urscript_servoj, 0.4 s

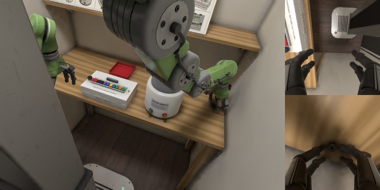R joints 28 37 2 44 148 85 98, 582 -506 800, 12 -21 -97, 87 50 0, 39, tips 18 -27 146, 18 27 146, -18 28 146, -18 -28 146. L joints -5 -64 43 136 114 154 120, 194 187 958, 0 1 -100, -100 -1 0, 99, tips 18 58 147, 18 -58 147, -18 -57 147, -18 58 146. Torso joints 769. Base. Camera -194 -285 1442, 70 20 -68, 35 -93 8
servoj([0.4973, 0.6507, 0.0413, 0.7683, 2.5774, 1.4889, 1.7171]) # right
rq_move(176) # right
set_thumb([0.018, -0.027, 0.146]) # right
set_index([0.018, 0.027, 0.146]) # right
set_middle([-0.018, 0.028, 0.146]) # right
set_ring([-0.018, -0.028, 0.146]) # right
servoj([-0.0929, -1.1190, 0.7490, 2.3818, 1.9918, 2.6951, 2.0955]) # left
rq_move(54) # left
set_thumb([0.018, 0.058, 0.147]) # left
set_index([0.018, -0.058, 0.147]) # left
set_middle([-0.018, -0.057, 0.147]) # left
set_ring([-0.018, 0.058, 0.146]) # left
set_torso([0.769])
set_base([0.000, 0.000, 0.0000])

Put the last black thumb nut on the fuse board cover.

rq_move(211) # right
set_thumb([0.018, -0.022, 0.147]) # right
set_index([0.018, 0.022, 0.146]) # right
set_middle([-0.018, 0.022, 0.146]) # right
set_ring([-0.018, -0.022, 0.146]) # right
rq_move(55) # left
set_index([0.018, -0.057, 0.147]) # left
set_middle([-0.018, -0.057, 0.146]) # left
set_base([0.000, 0.000, 0.0001])
